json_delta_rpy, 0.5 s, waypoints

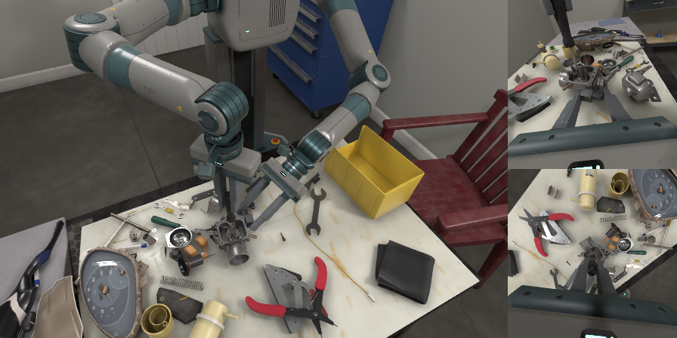R 690 -381 207, 0 0 -100, -79 -62 0, 19. L 644 -317 50, 16 -84 -52, -98 -19 1, 54. Camera 1120 -538 815, -60 30 -74, 44 90 1

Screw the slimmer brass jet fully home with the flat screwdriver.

{"right": {"position": {"x": 1.7, "y": 0.8, "z": 2.8}, "rotation": {"roll": -0.1, "pitch": -0.1, "yaw": 18.9}, "grip": 0.00}, "left": {"position": {"x": 0.3, "y": -0.8, "z": -0.2}, "rotation": {"roll": -0.2, "pitch": -0.3, "yaw": -0.5}, "grip": 0.38}}
